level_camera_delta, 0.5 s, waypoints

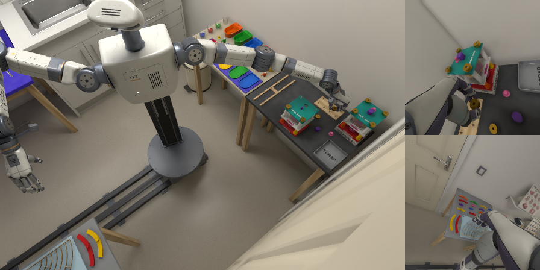R -672 872 312, 0 100 0, 30 0 -95, 96, tips 15 -12 123, 21 106 124, 4 106 125, -13 107 122, -28 104 102. L 634 1135 740, 0 100 0, -98 0 19, 19, tips 15 -28 124, 23 -61 126, 7 -62 125, -10 -42 56, -22 -41 51. Base. Camera 1276, -5 88 47, 100 6 0

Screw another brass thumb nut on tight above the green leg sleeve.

R499499500 L439444492500453500485t501488497i499504499m499506497r500499500l500500500 B500500500
